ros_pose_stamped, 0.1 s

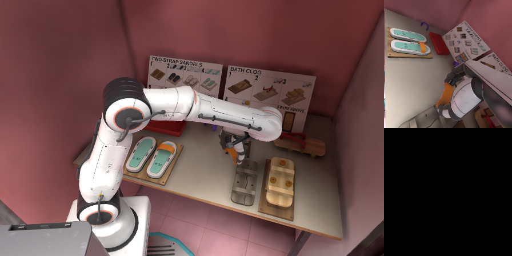R 310 -450 145, 0 -2 -100, 93 36 0, 72, tips 21 19 177, 34 112 178, 10 112 178, -15 61 79, -31 59 72. Base. Camera -343 -293 902, 73 0 -68, -3 -100 -4
pose: {position: {x: 0.3100, y: -0.4500, z: 0.1448}, orientation: {x: 0.565, y: 0.825, z: -0.006, w: 0.006}}
gripper: {position: 0.0715}
thumb: {thumb_x: 0.0212, thumb_y: 0.0194, thumb_z: 0.1768}
index: {index_x: 0.0344, index_y: 0.1124, index_z: 0.1781}
middle: {middle_x: 0.0095, middle_y: 0.1121, middle_z: 0.1776}
ring: {ring_x: -0.0147, ring_y: 0.0611, ring_z: 0.0795}
little: {little_x: -0.0313, little_y: 0.0594, little_z: 0.0725}
base: {forward: 0.0000, left: 0.0000, turn_left: 0.000}

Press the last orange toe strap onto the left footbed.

pose: {position: {x: 0.3315, y: -0.3984, z: 0.1416}, orientation: {x: 0.518, y: 0.856, z: 0.002, w: 0.000}}
gripper: {position: 0.0569}
thumb: {thumb_x: 0.0253, thumb_y: 0.0635, thumb_z: 0.1667}
index: {index_x: 0.0323, index_y: 0.0898, index_z: 0.1747}
middle: {middle_x: 0.0086, middle_y: 0.0895, middle_z: 0.1717}
ring: {ring_x: -0.0150, ring_y: 0.0616, ring_z: 0.0790}
little: {little_x: -0.0307, little_y: 0.0593, little_z: 0.0725}
base: {forward: -0.0001, left: -0.0001, turn_left: 0.000}
